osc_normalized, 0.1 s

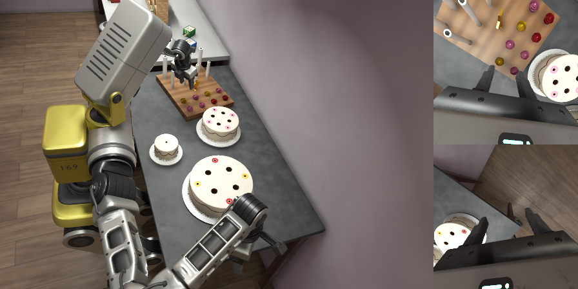R 360 -403 269, 12 -8 -99, -57 -82 0, 80. L 366 430 165, 21 19 -96, 62 -78 -2, 47. Base. Camera 105 -681 1062, 26 62 -74, 96 -23 14

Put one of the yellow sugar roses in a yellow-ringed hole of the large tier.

[0.000, 0.000, 0.000, 0.000, 0.000, 0.000, -0.45, -0.005, 0.033, -0.124, 0.009, -0.027, 0.055, 0.15, 0.000, 0.000, 0.000]
